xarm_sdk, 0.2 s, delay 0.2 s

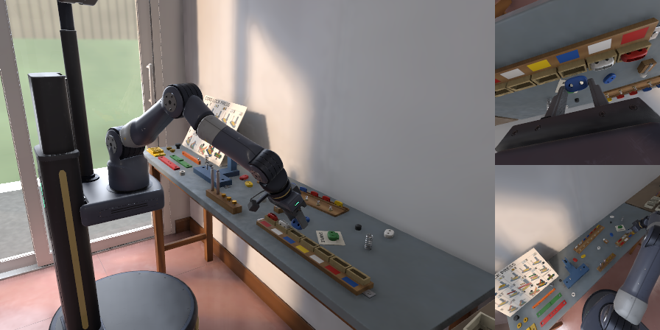R 370 -596 70, 54 1 -84, -1 100 1, 43. Base. Camera -294 -1332 570, 52 79 -32, 84 -55 2
arm.set_servo_cartesian([370.0, -595.6, 70.1, 179.6, 33.0, -179.6])
arm.set_gripper_position(330)
base.move(0.0, 0.0, 0.0)

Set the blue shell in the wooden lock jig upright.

arm.set_servo_cartesian([359.5, -596.9, 72.1, 179.6, 64.9, -180.1])
arm.set_gripper_position(306)
base.move(-0.1, 0.1, 0.0)
